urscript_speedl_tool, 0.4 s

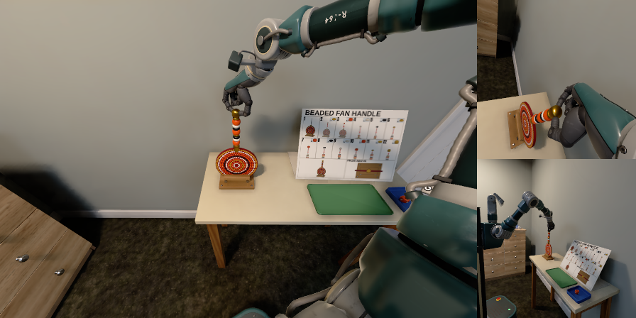R -5 241 475, 1 100 -2, -71 3 70, 10, tips 16 29 106, 18 65 108, 7 44 63, -10 41 57, -22 42 51. Base. Head -25 42. Camera 556, 0 67 74, 100 0 0

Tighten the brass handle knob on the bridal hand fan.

speedl(in_tool([-0.004, 0.000, 0.002, -0.02, 0.01, 0.00]), a=5)
rq_move(255)
set_thumb([0.003, -0.002, 0.001])
set_index([0.000, 0.000, 0.000])
set_middle([0.000, 0.002, -0.002])
set_ring([-0.001, 0.003, 0.000])
set_little([0.000, 0.000, 0.000])
set_base([0.000, 0.000, 0.000])
set_head([0.00, 0.00])
